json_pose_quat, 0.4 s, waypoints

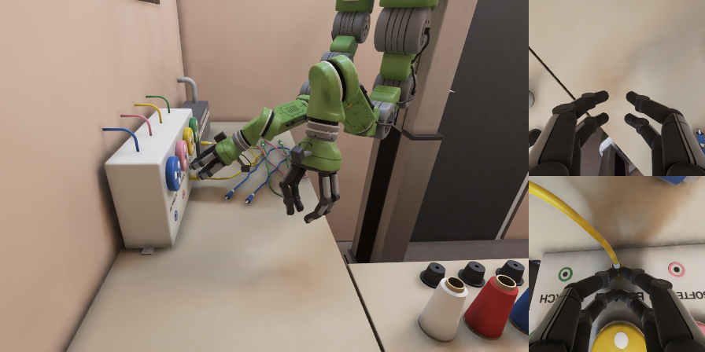R 638 225 76, 82 -6 -57, 8 100 0, 0, tips 18 -6 146, 18 10 147, -18 5 147, -18 -6 147. L 381 544 137, 16 20 -97, 73 -68 -1, 24, tips 18 20 146, 18 -20 147, -18 -20 147, -18 20 146. Base. Camera 505 1031 474, -7 -88 -47, -100 7 2
{"right": {"position": [0.638, 0.225, 0.076], "rotation": [0.461, 0.036, 0.886, -0.016], "gripper": 0.000, "thumb": [0.018, -0.006, 0.146], "index": [0.018, 0.010, 0.147], "middle": [-0.018, 0.005, 0.147], "ring": [-0.018, -0.006, 0.147]}, "left": {"position": [0.381, 0.544, 0.137], "rotation": [0.057, -0.909, -0.397, -0.115], "gripper": 0.024, "thumb": [0.018, 0.020, 0.146], "index": [0.018, -0.020, 0.147], "middle": [-0.018, -0.020, 0.147], "ring": [-0.018, 0.020, 0.146]}, "base": [0.000, 0.000, 0.000]}

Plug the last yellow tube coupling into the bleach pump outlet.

{"right": {"position": [0.632, 0.222, 0.070], "rotation": [0.464, 0.036, 0.885, -0.020], "thumb": [0.018, -0.002, 0.144], "index": [0.018, 0.001, 0.143], "middle": [-0.018, -0.005, 0.143], "ring": [-0.018, 0.005, 0.143]}, "left": {"position": [0.380, 0.543, 0.137], "rotation": [0.059, -0.908, -0.397, -0.118], "thumb": [0.018, 0.020, 0.147], "ring": [-0.018, 0.020, 0.147]}}
